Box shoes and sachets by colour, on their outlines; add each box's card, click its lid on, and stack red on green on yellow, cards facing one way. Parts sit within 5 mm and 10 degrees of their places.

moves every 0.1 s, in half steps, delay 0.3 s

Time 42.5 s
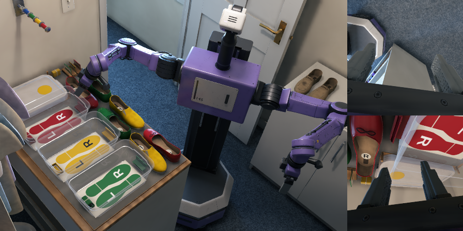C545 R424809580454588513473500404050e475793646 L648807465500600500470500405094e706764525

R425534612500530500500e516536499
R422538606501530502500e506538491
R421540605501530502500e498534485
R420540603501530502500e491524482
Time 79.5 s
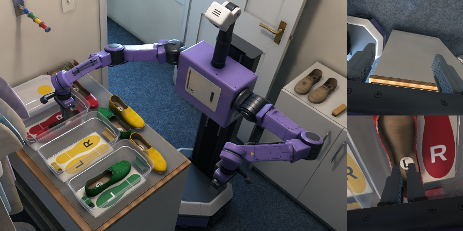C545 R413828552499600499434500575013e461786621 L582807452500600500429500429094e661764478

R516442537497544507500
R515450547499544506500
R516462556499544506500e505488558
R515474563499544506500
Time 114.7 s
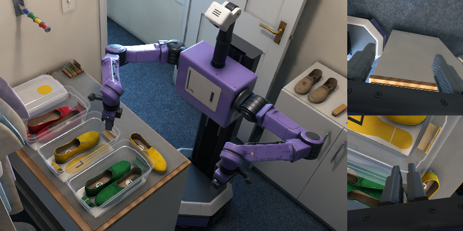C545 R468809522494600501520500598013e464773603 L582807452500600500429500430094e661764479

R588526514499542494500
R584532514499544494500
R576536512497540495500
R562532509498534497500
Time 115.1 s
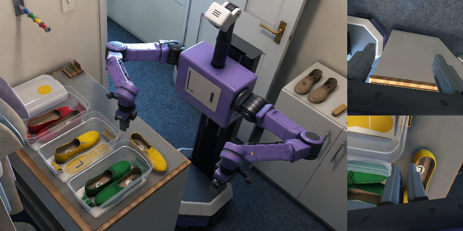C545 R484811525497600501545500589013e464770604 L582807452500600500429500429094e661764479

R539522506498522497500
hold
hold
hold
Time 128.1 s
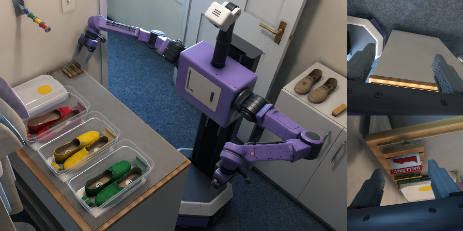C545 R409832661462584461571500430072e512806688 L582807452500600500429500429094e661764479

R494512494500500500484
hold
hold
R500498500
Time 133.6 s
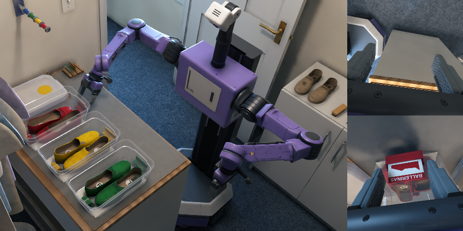C545 R428831581462584462571500429070e485786678 L582807452500600500429500429094e661764479

R463490616
R462500622e560550522
R463508624
R463510624500500500500
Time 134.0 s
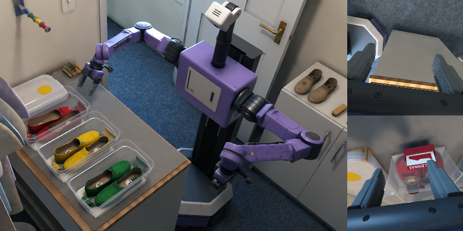C545 R426823594462584462571500429070e493792683 L582807452500600500429500429094e661764479

R463510624
R464510625
R466510624e524520501
R465508622e516518499
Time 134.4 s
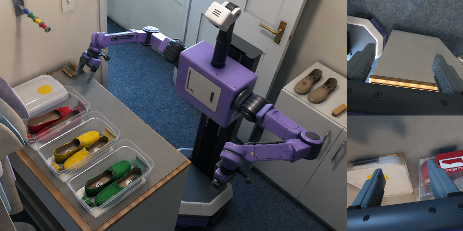C545 R420824616462584461571500430070e504801687 L582807452500600500429500429094e661764479

R465508622e505512497
R467508619e498506497
R471506602
R478506579
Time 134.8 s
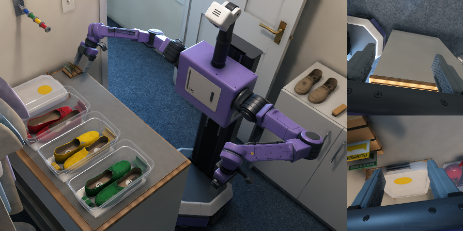C545 R413825638462584461571500430070e509804688 L582807452500600500429500429094e661764479

R486504546
R494500520
hold
hold
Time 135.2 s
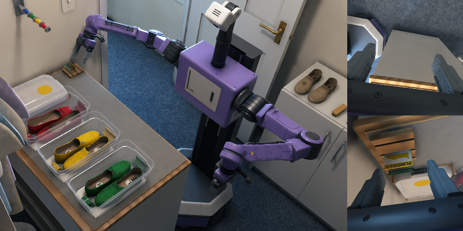C545 R408827657462584461571500430070e509805687 L582807452500600500429500429094e661764479

hold
R488516488
R477534479
R472546470
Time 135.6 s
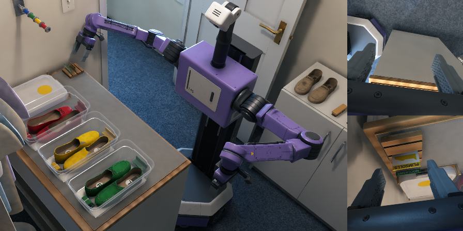C545 R407827660462584461571500430070e509805687 L582807452500600500429500429094e661764479

R473548472
R478544476e484510489
R481540481
R487526487
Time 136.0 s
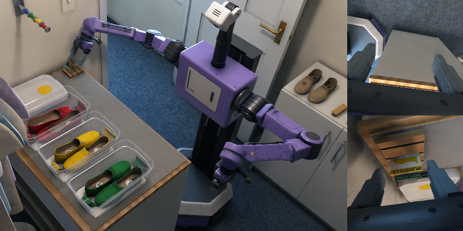C545 R404833656462584462571500430070e506805686 L582807452500600500429500429094e661764479

R494512494498500501486
hold
hold
R500498500
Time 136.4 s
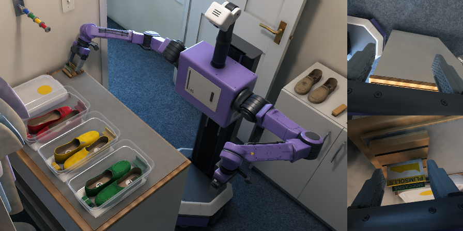C545 R400839653462584461571500430069e504806685 L582807452500600500429500429094e661764479

hold
hold
hold
R500480500
R503462498502500499500
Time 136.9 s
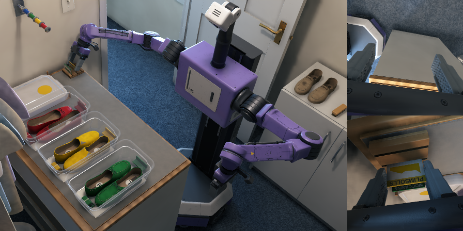C545 R400839653461584461571500430059e504806685 L582807452500600500429500429094e661764479

R507442484
R513436464
R526446428e499490503
R537466400e501496502
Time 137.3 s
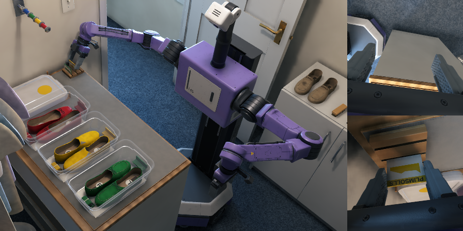C545 R401835652462584461571500430059e504805685 L582807452500600500429500429094e661764479

R544484381e501498502
R549494374e496494500
R550498371
R550500371
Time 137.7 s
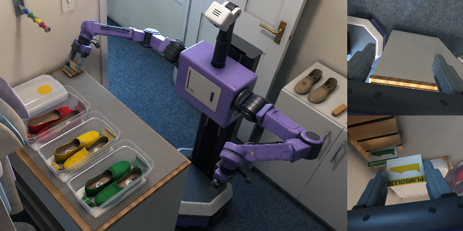C545 R405826639462584462571500429059e503802686 L582807452500600500429500429094e661764479

R554500373
R560500376
R568500381e467476488
R575500386e466478486
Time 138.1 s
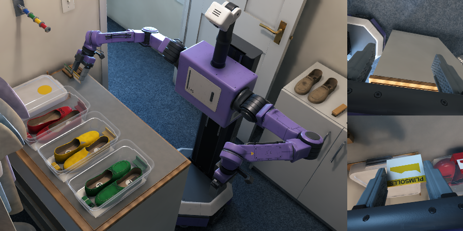C545 R414826616462584462571500429059e501800686 L582807452500600500429500429094e661764479

R580500390
R586500396
R590500398
R593498399
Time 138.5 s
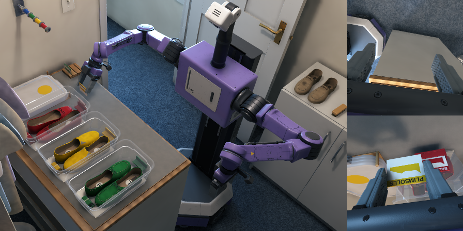C545 R426826595462584462571500429059e495795684 L582807452500600500429500429094e661764479

R593498399
R593500399
R594500400
R591500400
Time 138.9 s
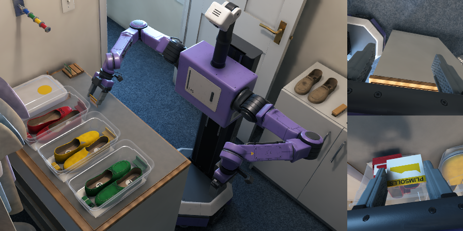C545 R442826576462584462571500429059e486787679 L582807452500600500429500429094e661764479

R584504399
R570508401
R542514411
R517516424
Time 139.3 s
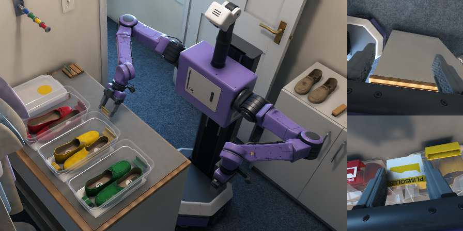C545 R459826558462584462571500429059e473772665 L582807452500600500429500429094e661764479

R500512453
R496504479498500501500
hold
hold
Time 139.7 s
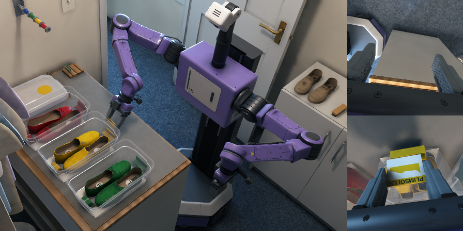C545 R466829543462584462571500429059e466759643 L582808452500600500429500429094e661764479

hold
hold
hold
R495502496
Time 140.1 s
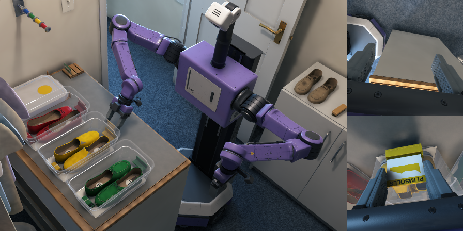C545 R466829542461584462571500429059e465758640 L582807452500600500429500429094e661764479

R493504493
R495506491
R497506495
R499512498
R500518500
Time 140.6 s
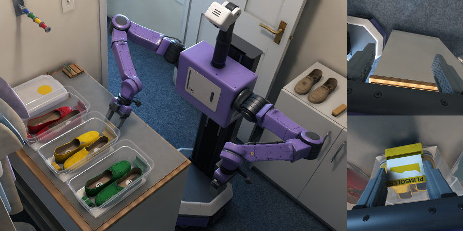C545 R465829541462584462571500429059e465758639 L582807452500600500429500429094e661764479

R501522502
R501522502
hold
hold
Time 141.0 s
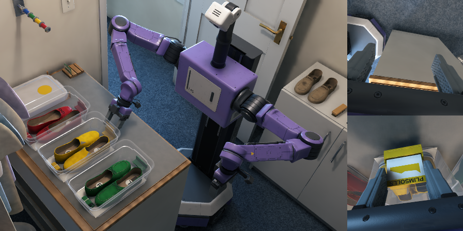C545 R465831540461584462571500429059e465759638 L582807452500600500429500429094e661764479

hold
hold
R500500500500500500511
R500498500
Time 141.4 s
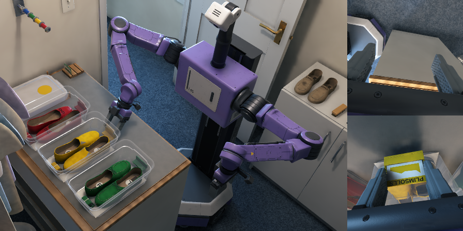C545 R465834540462584462571500429059e464760637 L582807452500600500429500429094e661764479

hold
R501496502
R512482512e502504518
R520466525
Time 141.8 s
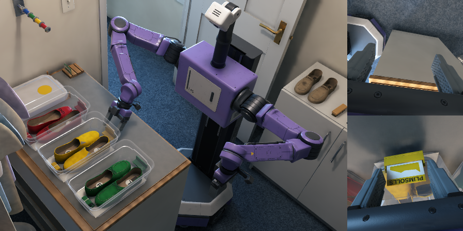C545 R465834540462584462571500429070e464760637 L582807452500600500429500429094e661764479

R514450543
R495444557
R463452574
R436468586
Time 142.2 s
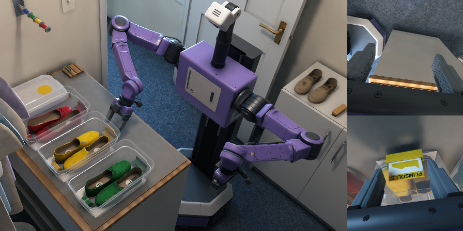C545 R467830543462584461571500430070e465760640 L582807452500600500429500429094e661764479

R418486595
R410496598
R410500598502500499500
R410502598
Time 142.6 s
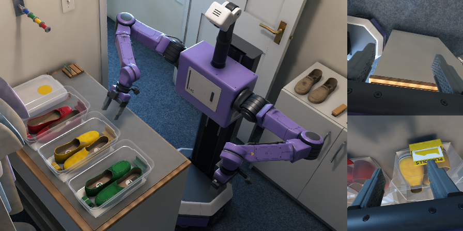C545 R460822556462584461571500430070e470766658 L582807452500600500429500429094e661764479

R412502601
R414504604
R419506609
R423506611
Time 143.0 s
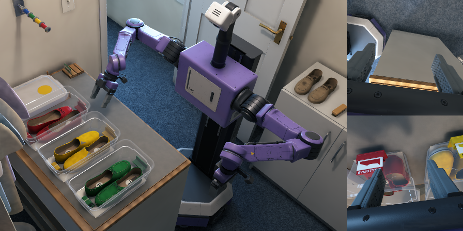C545 R444822573462584461571500430070e481783675 L582807452500600500429500429094e661764479

R429506614
R433506616
R439508619
R444510619
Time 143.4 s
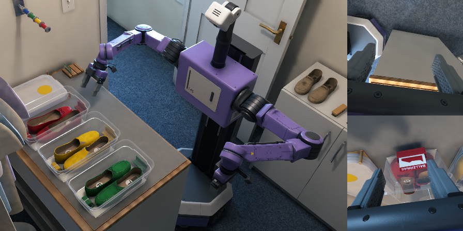C545 R430823593462584461571500430070e493795682 L582807452500600500429500429094e661764479

R447510620
R447510620e525524503
R445510621e516520499
R445510621e505514497
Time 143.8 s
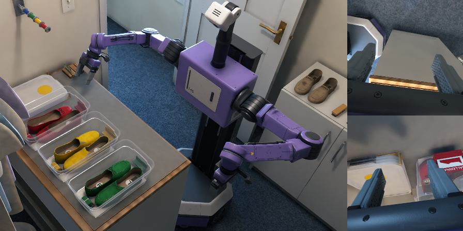C545 R419824614462584461571500430070e502802685 L582807452500600500429500429094e661764479

R447508620500500500500e498506497
R449508616e491500496
R456506600e488496496
R464504579
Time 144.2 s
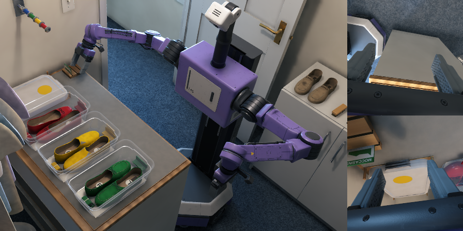C545 R410826635462584461571500430070e505805686 L582807452500600500429500429094e661764479

R477502547
hold
R498500504
hold
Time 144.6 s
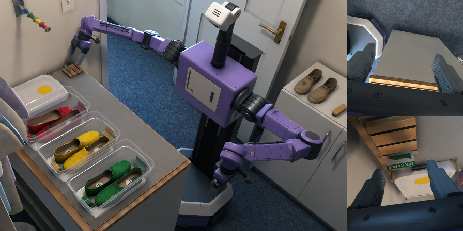C545 R402827653462584461572499430070e503805685 L582807452500600500429500429094e661764479

hold
R491516489
R480532479
R474544474499500503500
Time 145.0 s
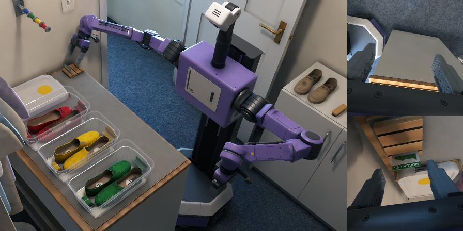C545 R402827654462584461571500430070e502804685 L582807452500600500429500429094e661764479

R475546475
R479544478e488510488
R482538483
R488526488
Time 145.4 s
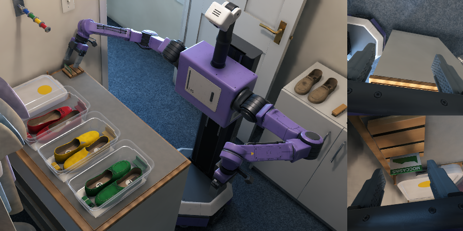C545 R398833650462584461571500430070e501804684 L582807452500600500429500429094e661764479

R494512494500502500486
hold
hold
R502498499
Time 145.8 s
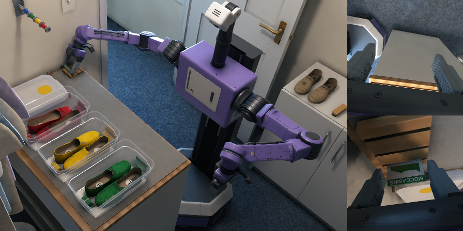C545 R395839648461583461571500430070e499805682 L582807452500600500429500429094e661764479

hold
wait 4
R500482500500498500500
R501462497
R506444487
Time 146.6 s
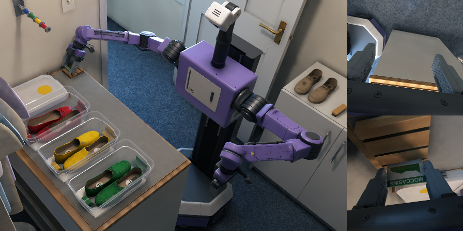C545 R395839647461584461571500429059e499805682 L582807452500600500429500429094e661764479

R514438470
R531448439e500492504
R546464411e508500505
R556482393e509504504
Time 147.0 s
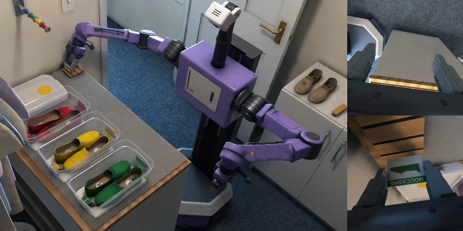C545 R396832646461583461571500430059e498803683 L582807452500600500429500429094e661764479

R562492387499498498500e508500505
R565498385e502496503
R566500386e496492500
R569500387e493490500
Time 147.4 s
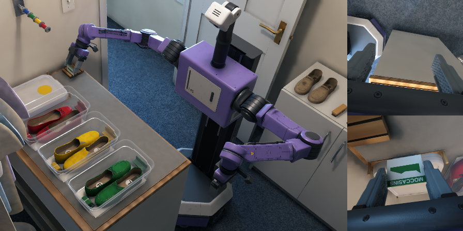C545 R404826631461584462571501430059e499802684 L582807452500600500429500429094e661764479

R572500388e486486497
R576500390
R579500395
R584500399
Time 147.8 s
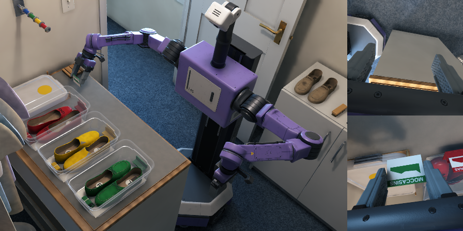C545 R416826610462584461571500430059e499801684 L582807452500600500429500429094e661764479

R588498402
R591500404
R592500406
R592500406
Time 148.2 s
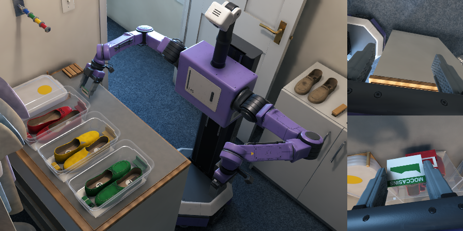C545 R430826591462584461572500430059e495797683 L582807452500600500429500429094e661764479

R592500406
R592500406
R592498406
R591498407
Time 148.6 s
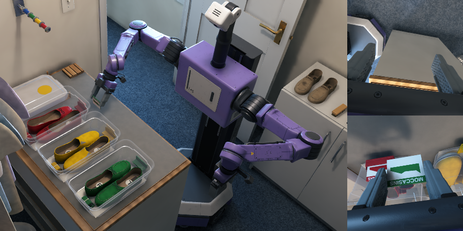C545 R446826574462584461572500430059e486788679 L582807452500600500429500429094e661764479

R590498405
R591498404
R591498404
R591498404
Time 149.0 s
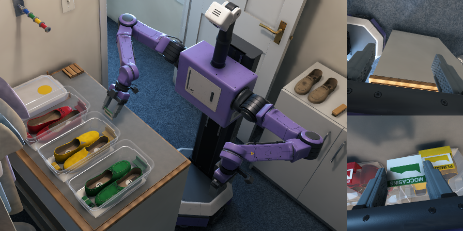C545 R463826557462584461572500430059e472771664 L582807452500600500429500429094e661764479

R591498404
R593498403e519448340
R593498403e528462351
R593498403497502499500e539474357
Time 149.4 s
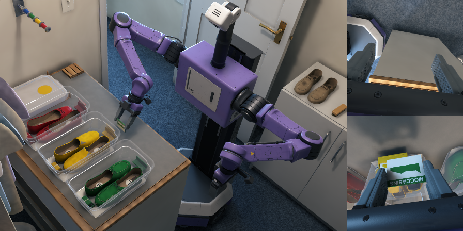C545 R479826540462584461572500430059e466753637 L582807452500600500429500429094e661764479

R590498402e548482365
R583500402e551494377
R568504404e550506394
R539510415
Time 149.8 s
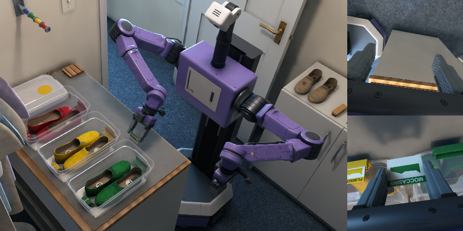C545 R496826523461584462571500430059e471744609 L582807452500600500429500429094e661764479

R514514428
R498510454
hold
hold
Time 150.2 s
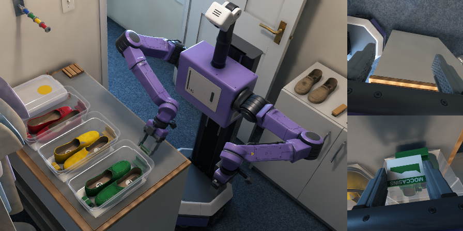C545 R507828507461584462571500429059e480744589 L582808452500600500429500429094e661764479

hold
hold
hold
hold
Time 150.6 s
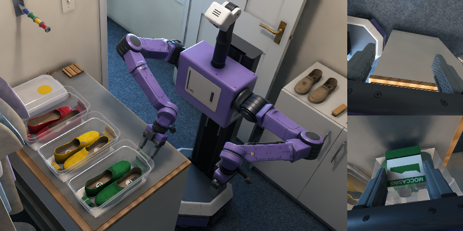C545 R506829503462584461571500430059e481746585 L582807452500600500429500429094e661764479

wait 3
R490502492503498501500
R484506486
R485508488
R491508494
R497514499
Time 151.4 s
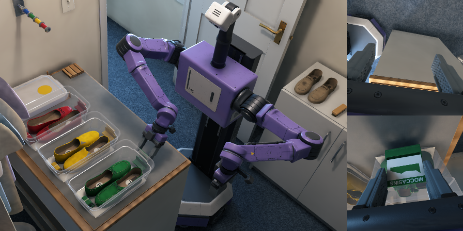C545 R505829503462584461571500430059e481746585 L582807452500600500429500429094e661764479

R500518500
R501524502e496516493
R501522502
R501514502
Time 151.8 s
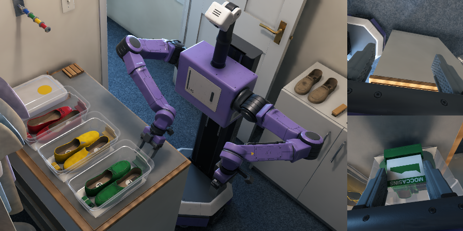C545 R504831501462584462572501430059e481748584 L582807452500600500429500429094e661764479

hold
hold
hold
R500498500500500500511
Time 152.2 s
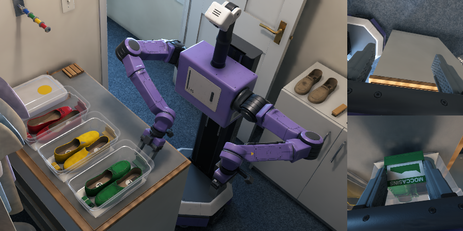C545 R504834502462584462572501430059e480750583 L582807452500600500429500429094e661764479

hold
hold
R501496502
R512482512
R521464527
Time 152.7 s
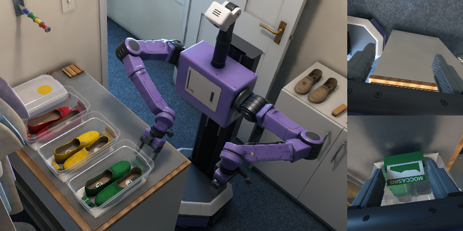C545 R504834502462584462572501430070e480750583 L582807452500600500429500429094e661764479

R519448547503494498500
R504442561504486495500e470472570
R473454578507476493500e444492607
R442470589509470492460e429516637
